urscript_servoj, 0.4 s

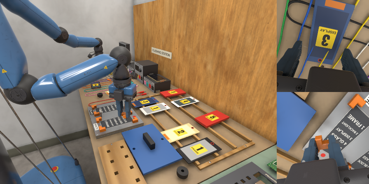R joints 15 1 109 0 -110 125, 422 -305 65, 0 -1 -100, -65 76 0, 23. L joints 27 41 40 0 -82 -21, 591 480 24, 0 0 -100, 11 -99 0, 78. Torso joints 688. Base. Camera 196 -800 405, 46 78 -42, 85 -52 -2
servoj([0.2535, 0.0141, 1.9027, -0.0052, -1.9162, 2.1770]) # right
rq_move(192) # right
servoj([0.4768, 0.7221, 0.7039, 0.0009, -1.4302, -0.3668]) # left
rq_move(43) # left
set_torso([0.688])
set_base([0.000, 0.000, 0.0000])

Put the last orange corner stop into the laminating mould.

servoj([-0.0322, 0.0922, 1.8457, -0.0047, -1.9378, 2.0936]) # right
rq_move(222) # right
servoj([0.4772, 0.7229, 0.7021, 0.0017, -1.4293, -0.3674]) # left
set_base([0.000, 0.000, 0.0002])
